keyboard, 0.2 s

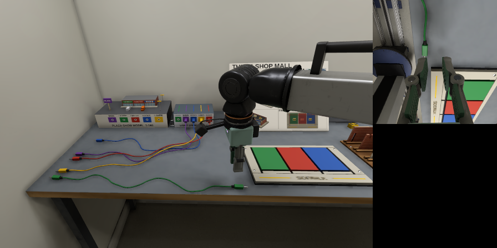R 129 341 373, 8 100 1, -2 0 100, 22. Base. Camera 421, -2 49 87, 100 3 0

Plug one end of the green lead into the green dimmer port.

> d2 f13 s10 e2
